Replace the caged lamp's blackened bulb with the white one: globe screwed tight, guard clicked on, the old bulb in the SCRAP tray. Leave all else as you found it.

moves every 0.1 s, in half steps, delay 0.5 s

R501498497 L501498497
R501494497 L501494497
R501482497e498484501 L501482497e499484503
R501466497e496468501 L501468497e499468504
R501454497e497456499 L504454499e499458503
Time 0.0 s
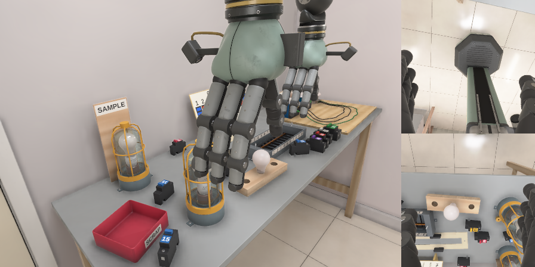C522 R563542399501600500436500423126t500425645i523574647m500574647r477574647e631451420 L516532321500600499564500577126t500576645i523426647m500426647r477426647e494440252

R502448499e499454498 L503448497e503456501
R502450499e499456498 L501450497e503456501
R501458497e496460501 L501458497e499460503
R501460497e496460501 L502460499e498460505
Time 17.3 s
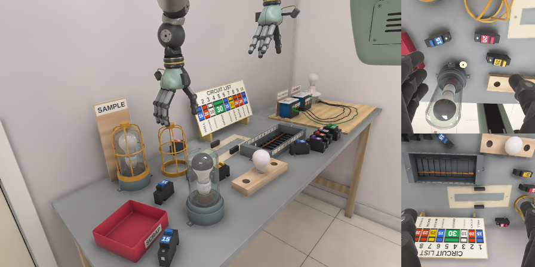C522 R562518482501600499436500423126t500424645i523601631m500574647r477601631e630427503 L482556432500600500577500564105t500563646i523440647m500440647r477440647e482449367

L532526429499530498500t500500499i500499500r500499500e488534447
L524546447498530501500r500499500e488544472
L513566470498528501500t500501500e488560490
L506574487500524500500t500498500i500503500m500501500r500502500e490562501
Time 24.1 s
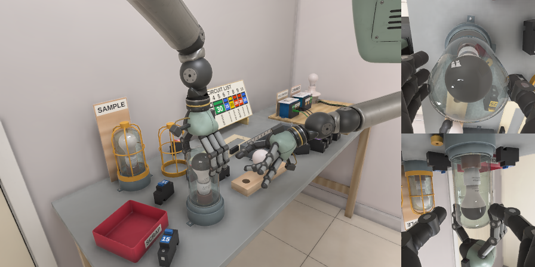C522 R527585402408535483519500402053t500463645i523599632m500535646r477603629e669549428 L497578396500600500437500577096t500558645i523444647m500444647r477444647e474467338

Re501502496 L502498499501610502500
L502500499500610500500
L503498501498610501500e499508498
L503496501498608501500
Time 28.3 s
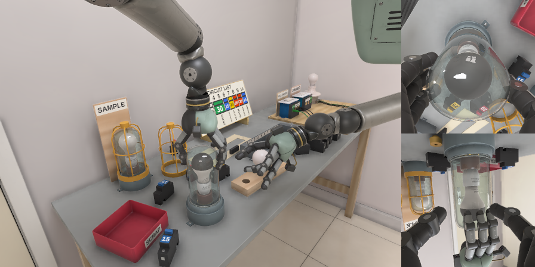C522 R527585402408535483519500402053t500463645i523599632m500535646r477603629e669550427 L497577397501600500400501502082t500550645i523456647m500451646r477458647e474476334

L504498494500390500500
L506498494500390500500e501496504
L507498495498390501500t500480499i500511500m500514500r500510500e498488507
L505498496498392501500t500491500i500505500m500506500r500504500e499498503
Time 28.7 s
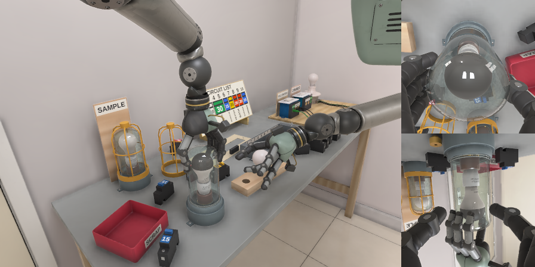C522 R527585402408535483519500402053t500463645i523599632m500535646r477603629e669550427 L497577397501600500430501428082t500550645i523456647m500451646r477458647e474476333

L505498496500392500500t500501500i500501500m500500501r500501500
L506498498500406500500i500499500m500499500r500500499
L506498498500432500500t500501500r500499500
L504498499500476500500
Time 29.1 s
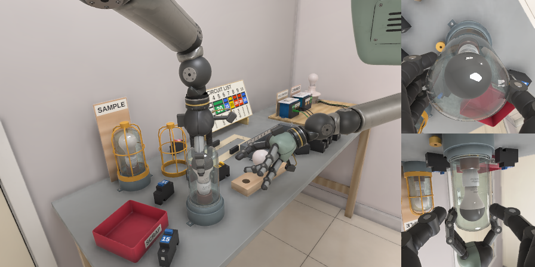C522 R527585402408535483519500402053t500463645i523599632m500535646r477603629e669550427 L497577397500600501507501400082t500550645i523456647m500451646r477458647e474476333

L504498499498522501500t500502500i500499500m500499500r500499500e499490509
L504498501498564501500t500505500i500494500m500495500r500494500
L504498501500594500500t500507500i500489500m500492500r500487500
L502498499500606500500t500504500i500492500m500494500
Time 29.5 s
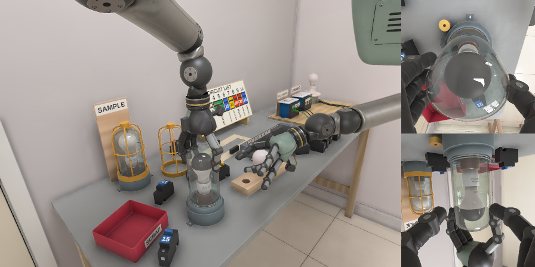C522 R527585402408535483519500402053t500463645i523599632m500535646r477603629e669550427 L497577396500600501572500431086t500552645i523454647m500448647r477456646e474478333

L502498499500610500500m500499500r500494500e500488506
L503498501500612500500i500500499m500502500r500499500
L502498499498610501500m500503500r500501500
L502500499498608501500e498488507
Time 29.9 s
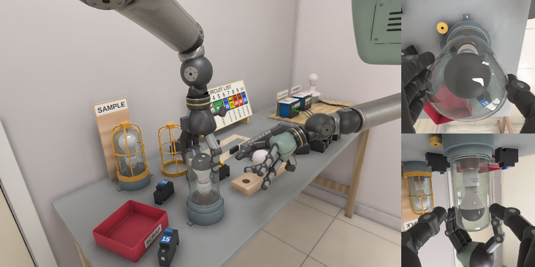C522 R527585402408535483519500402053t500463645i523599632m500535646r477603629e669550427 L497577396500600500552500415091t500554645i523450647m500445647r477452647e474477333

L503498501500608500500
L503498501500610500500i500500501e499482509
L502498499500610500500
L502498499500610500500
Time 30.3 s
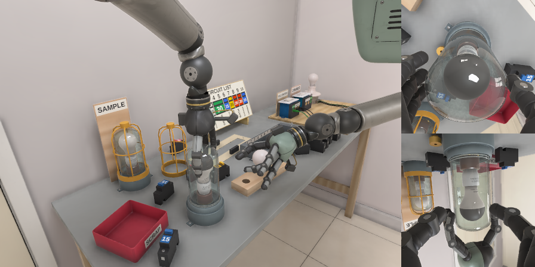C522 R527585402408535483519500402053t500463645i523599632m500535646r477603629e669549427 L497577396500600500472500404096t500557645i523444646m500443647r477443647e474474334

L502498499500608500500
L503498501501610502500e500482513
L503498501501610502500
L504498499498608501500
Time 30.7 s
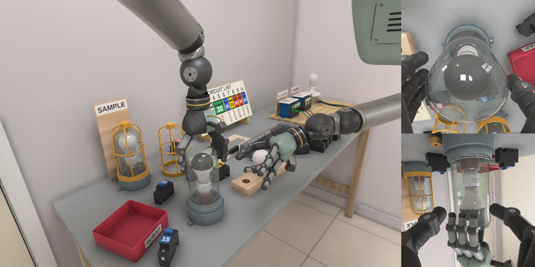C522 R527585402408535483519500402053t500463645i523599632m500535646r477603629e669550427 L497577396500600500410500456095t500557645i523444646m500444647r477444647e474472335

L504498499498608501500
L503498501500608500500e501486508
L503498501500610500500
L502498499500610500500
